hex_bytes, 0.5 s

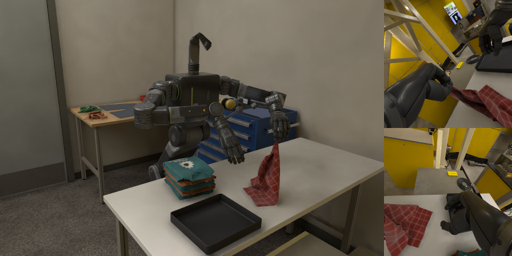R 210 472 1142, 39 92 11, 15 5 -99, 31, tips 15 24 125, 21 70 126, 4 70 125, -13 70 122, -28 73 109. L 392 417 1239, -1 91 -41, 5 41 91, 0, tips 16 -46 121, 21 -54 124, 4 -55 124, -12 -51 121, -28 -53 109. Base. Camera 1482, 0 29 96, 100 -2 0

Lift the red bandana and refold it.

7F66F879598DA6C658ADA80080080080080080080080080080080080080080080082D77553895A7786BCFFF800800800800800800800800800800800800800800800800800800
